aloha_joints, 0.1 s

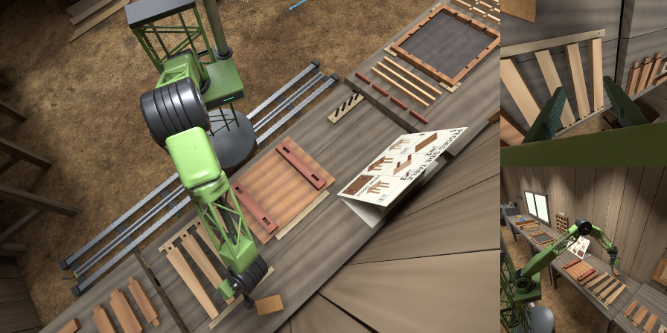R joints -1 49 88 -39 48 1, 971 -96 166, 5 -47 -88, 45 -78 44, 65. Torso joints 643. Base. Camera 991 119 1157, -39 0 -92, 31 94 -13
[-0.019, 0.853, 1.533, -0.686, 0.834, 0.024, 0.62, 0.643, 0.000, 0.000, 0.000]

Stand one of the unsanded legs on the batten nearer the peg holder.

[-0.020, 0.854, 1.532, -0.687, 0.836, 0.025, 0.62, 0.643, -0.006, 0.015, -0.039]
